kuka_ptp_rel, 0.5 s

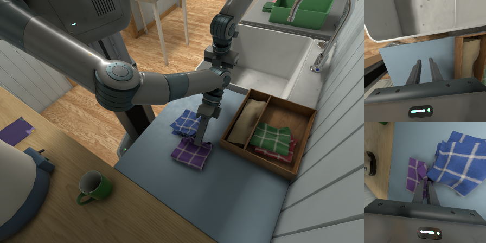R joints 64 -21 -113 62 -118 100 -118, 495 122 26, 22 -52 -82, -45 70 -56, 12. L joints 79 71 -124 136 52 -64 9, 336 359 81, 1 0 -100, 92 39 0, 27. Torso joints 880. Base. Camera 802 -78 669, -54 25 -81, 55 83 -11

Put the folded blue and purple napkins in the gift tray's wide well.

R: PTP_REL {A1 0.45, A2 0.52, A3 -0.01, A4 1.24, A5 -0.10, A6 0.22, A7 0.67}
R: GRIP(22.8)
